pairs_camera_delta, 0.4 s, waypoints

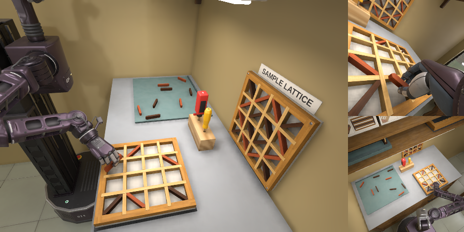R -229 174 667, 18 83 53, 81 17 -55, 8, tips 13 28 105, 21 48 105, 5 49 106, -9 36 48, -18 34 44. Base. Camera 614, 5 -79 -61

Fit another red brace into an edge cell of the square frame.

position x=+3 y=+4 z=+3 rotation rx=+0.2 ry=+0.1 rz=+1.0 grip=-8 thumb thumb_x=+2 thumb_y=+10 thumb_z=-3 index index_x=-1 index_y=-4 index_z=-1 middle middle_x=+0 middle_y=-3 middle_z=-1 ring ring_x=+1 ring_y=-1 ring_z=+1 little little_x=+1 little_y=-1 little_z=+1 | base forward=+0 left=+0 turn_left=+0.0
